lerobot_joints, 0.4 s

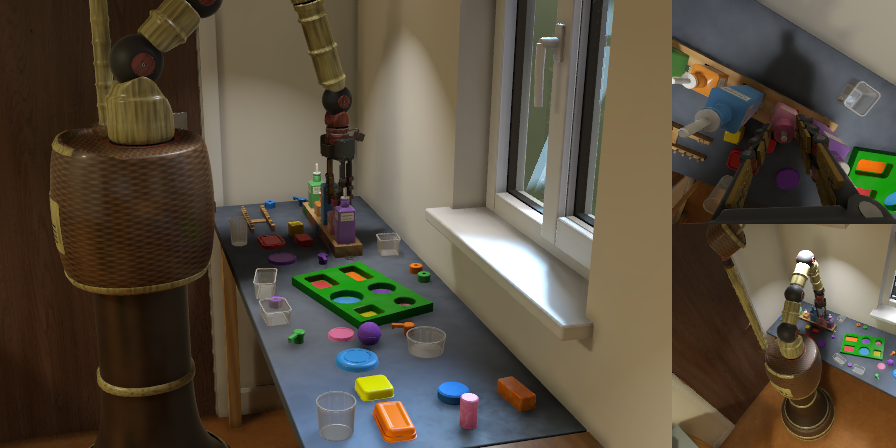R joints -7 47 8 107 -1 17 164, 570 65 908, 0 -1 -100, 41 -91 0, 40. Torso joints 394. Camera -247 -2188 1633, 32 89 -32, 94 -34 0
{"j1.pos": -6.9, "j2.pos": 47.2, "j3.pos": 8.2, "j4.pos": 106.8, "j5.pos": -0.9, "j6.pos": 17.5, "j7.pos": 163.8, "grip.pos": 31, "t1.pos": 393.8}

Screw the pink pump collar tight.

{"j1.pos": -6.9, "j2.pos": 47.0, "j3.pos": 8.3, "j4.pos": 106.9, "j5.pos": -1.0, "j6.pos": 17.5, "j7.pos": 158.0, "grip.pos": 31, "t1.pos": 393.8}
